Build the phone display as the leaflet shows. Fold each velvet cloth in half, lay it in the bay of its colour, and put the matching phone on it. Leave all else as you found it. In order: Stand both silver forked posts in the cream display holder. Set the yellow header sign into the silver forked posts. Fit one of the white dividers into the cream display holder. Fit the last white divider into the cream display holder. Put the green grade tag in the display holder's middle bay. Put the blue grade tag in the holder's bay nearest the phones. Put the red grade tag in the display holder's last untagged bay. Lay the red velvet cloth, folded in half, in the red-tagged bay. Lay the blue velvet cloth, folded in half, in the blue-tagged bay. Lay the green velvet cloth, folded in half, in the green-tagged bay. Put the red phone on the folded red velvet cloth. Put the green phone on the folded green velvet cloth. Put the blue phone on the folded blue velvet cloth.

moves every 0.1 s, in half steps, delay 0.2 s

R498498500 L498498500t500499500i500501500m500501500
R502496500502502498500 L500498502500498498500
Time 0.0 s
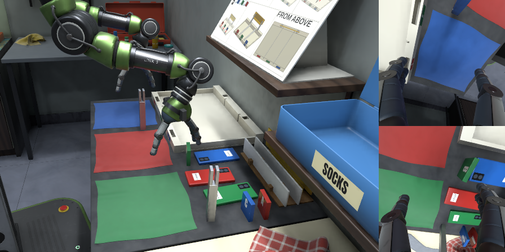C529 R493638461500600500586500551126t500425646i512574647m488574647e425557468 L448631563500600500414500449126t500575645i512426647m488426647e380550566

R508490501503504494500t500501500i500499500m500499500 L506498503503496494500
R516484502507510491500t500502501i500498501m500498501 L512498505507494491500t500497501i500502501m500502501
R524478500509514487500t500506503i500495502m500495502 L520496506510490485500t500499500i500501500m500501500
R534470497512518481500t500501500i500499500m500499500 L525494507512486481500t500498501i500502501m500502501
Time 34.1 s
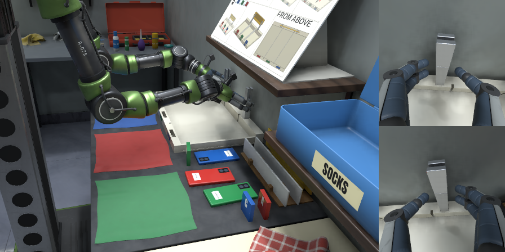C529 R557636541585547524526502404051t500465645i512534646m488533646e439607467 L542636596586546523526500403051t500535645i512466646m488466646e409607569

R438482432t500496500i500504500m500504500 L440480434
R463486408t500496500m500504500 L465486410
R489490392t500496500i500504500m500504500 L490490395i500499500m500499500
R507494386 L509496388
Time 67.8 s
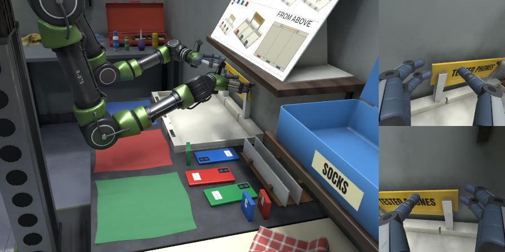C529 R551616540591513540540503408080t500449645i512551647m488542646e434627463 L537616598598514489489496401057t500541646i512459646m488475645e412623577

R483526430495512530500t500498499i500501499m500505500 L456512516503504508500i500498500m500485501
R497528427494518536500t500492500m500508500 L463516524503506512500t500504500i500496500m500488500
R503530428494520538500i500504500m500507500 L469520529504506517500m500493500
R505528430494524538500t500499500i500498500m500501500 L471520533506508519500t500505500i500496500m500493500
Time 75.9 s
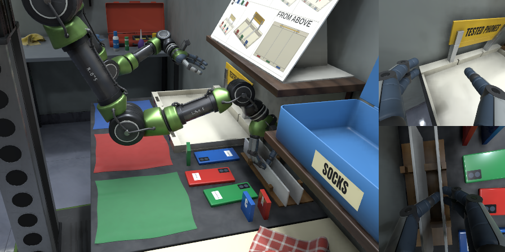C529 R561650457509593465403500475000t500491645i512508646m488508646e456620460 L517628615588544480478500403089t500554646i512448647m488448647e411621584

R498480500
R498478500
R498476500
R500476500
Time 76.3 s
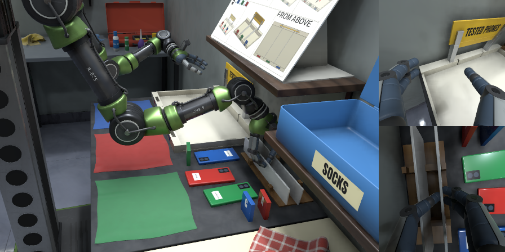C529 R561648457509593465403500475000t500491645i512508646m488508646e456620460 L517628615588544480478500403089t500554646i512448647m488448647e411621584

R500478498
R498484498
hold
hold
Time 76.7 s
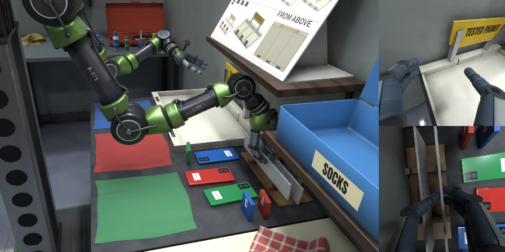C529 R561645457509593465403500475000t500491645i512508646m488508646e457620460 L517628615588544480478500403089t500554646i512448647m488448647e411621584

hold
hold
R494494499502500496500
R488490501503500492500
R480484502503498486500
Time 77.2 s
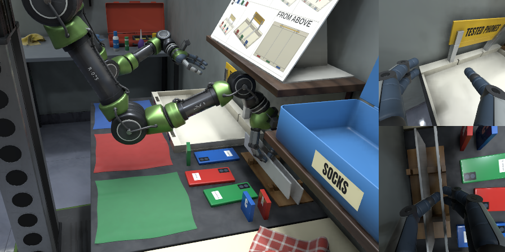C529 R561644457509593465403500475000t500491645i512508646m488508646e458619460 L517628615588544480478500403089t500554646i512448647m488448647e411621584

R471480509504494480500
R459480528506488479500
R449482551506484479500
R445486571506482482500t500513494m500487494
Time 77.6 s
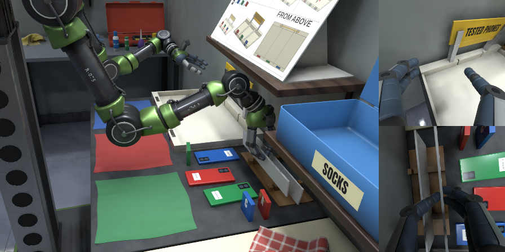C529 R559642458516593467404507474000t500491645i512508646m488508646e453622460 L517628615588544480478500403089t500554646i512448647m488448647e411621584

R444490581505480486500
R445494585505478490500
R447496585505478492500
R449496587503476494500
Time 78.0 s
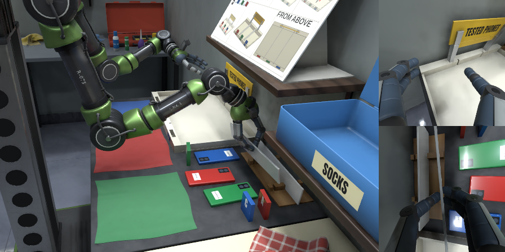C529 R551639468529591472408518465000t500491645i512508646m488508646e441625460 L516627615588544480478500403089t500554646i512448647m488448647e411621584

R451494588503476494500
R451496588500472498500
R453496588500470502500
R455498590498468504500
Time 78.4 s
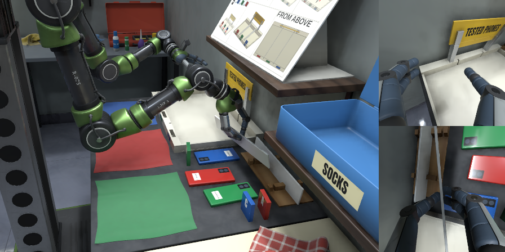C529 R543639483536590478415523453000t500491645i512508646m488508646e433627460 L517628615588544480478500403089t500554646i512448647m488448647e411621584

R457498590498468504500
R457498590498468504500
R457498588498466504500
R457496590498466504500
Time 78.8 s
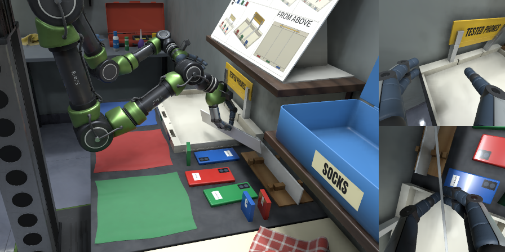C529 R535639499539591483424521439000t500491645i512508646m488508646e431627461 L517628615588544480478500403089t500554646i512448647m488448647e411621584

R457498590496466504500
R457498590495466506500
R457498590495466506500
R457498590497466506500
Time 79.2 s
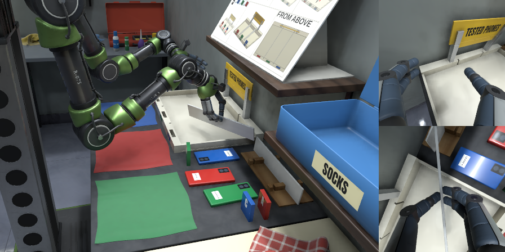C529 R529638514540591489437518425000t500491645i512508646m488508646e431627463 L517628615588544480478500403089t500554646i512448647m488448647e411621584

R459496590498466504500
R461498589496464504500
R465498585494464501500
R470498583494462501500
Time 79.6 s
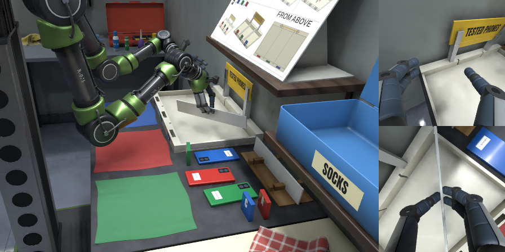C529 R522638530539592494452514413000t500491645i512508646m488508646e433626467 L517628615588544480478500403089t500554646i512448647m488448647e411621584

R472500582494462501500
R474498582494462501500
R474500582494462501500
R474498582494464501500
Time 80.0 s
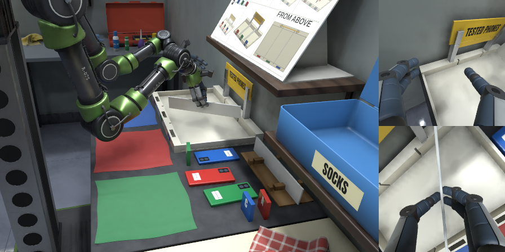C529 R517638544539592498471510405000t500491645i512508646m488508646e436625472 L517628615588544480478500403089t500554646i512448647m488448647e411621584

R474498582494464501500
R474498580494462501500t500512495i500490496m500486493
R476498578494462501500
R481500572496466502500
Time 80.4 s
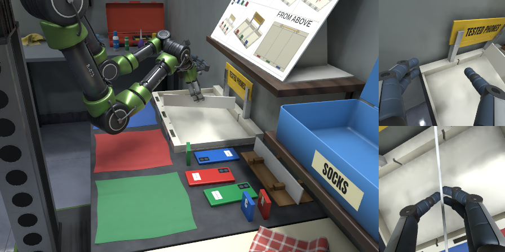C529 R513639558538592502492506400000t500491645i512508646m488508646e439623479 L517628615588544480478500403089t500554646i512448647m488448647e411621584

R486502565496470502500
R493504554496474502500
R500504542496478502500
R503504532498482500500
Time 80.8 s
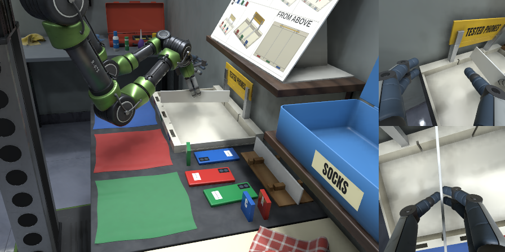C529 R510639571537593506512502401000t500491645i512508646m488507646e443619486 L517628615588544480478500403089t500554646i512448647m488448647e411621584

R504502522498486500500
R503502512
hold
hold
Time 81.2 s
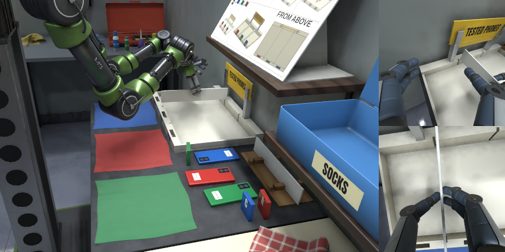C529 R510640578535593508523500403000t500491645i512508646m488507646e445617491 L517628615588544480478500403089t500554646i512448647m488448647e411621584

hold
hold
hold
hold
R498496496
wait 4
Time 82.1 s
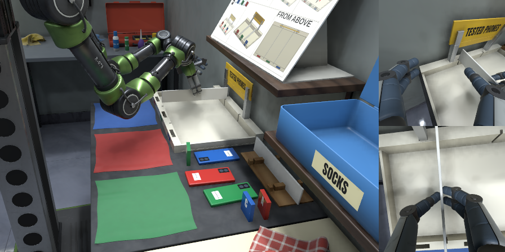C529 R510640579535593509525499403000t500491645i512508646m488507646e446616491 L517628615588544480478500403089t500554646i512448647m488448647e411621584

R500498498498500500500
R500500500496498498500
hold
R498500500496498498500
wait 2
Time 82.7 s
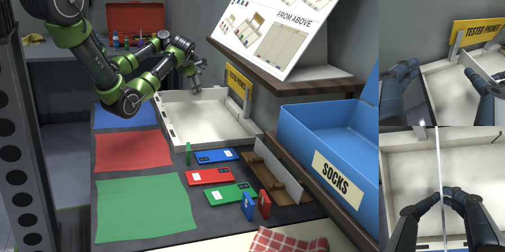C529 R511641579536593507526498403000t500491645i512508646m488507646e446616492 L517628615588544480478500403089t500554646i512448647m488448647e411621584

hold
R500498498498500500500
hold
R500498498
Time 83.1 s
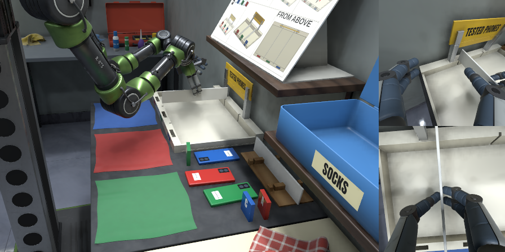C529 R511641579536593506526496404000t500491645i512508646m488507646e446616492 L517628615588544480478500403089t500554646i512448647m488448647e411621584

hold
R500500498
R498502498
R498502498
R498502496
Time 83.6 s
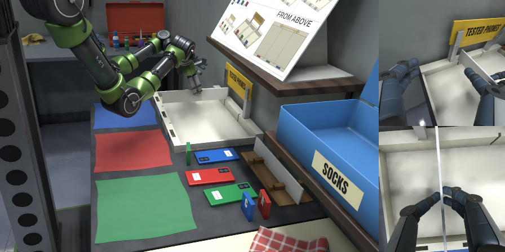C529 R511641579536593505526496404000t500491645i512508646m488507646e446616492 L517628615588544480478500403089t500554646i512448647m488448647e411621584

R498502496
R500502498
R500502498
hold
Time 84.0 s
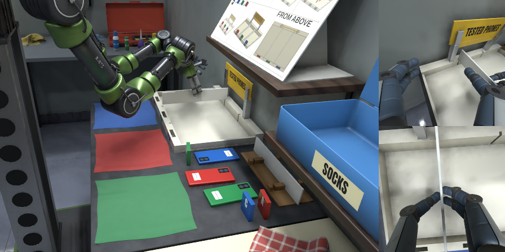C529 R511642579536593506526496404000t500491645i512508646m488507646e446616492 L517628615588544480478500403089t500554646i512448647m488448647e411621584

hold
R500496498
R500494498
R500494500
R498496500
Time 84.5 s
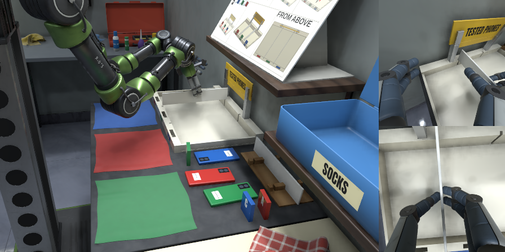C529 R511642579536593506526496404000t500491645i512508646m488507646e446616492 L516628615588544480478500403089t500554646i512448647m488448647e411621584

R498498500
R498500500
R498502498
R498504498
hold
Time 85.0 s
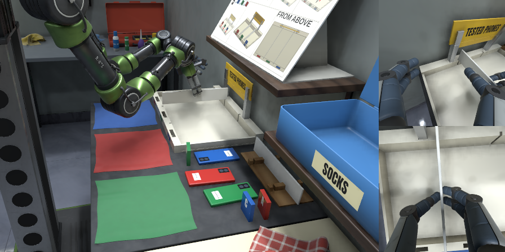C529 R511642579536593505526496404000t500491645i512508646m488507646e446616492 L517628615588544480478500403089t500554646i512448647m488448647e411621584

R500502498
R500502498
hold
hold
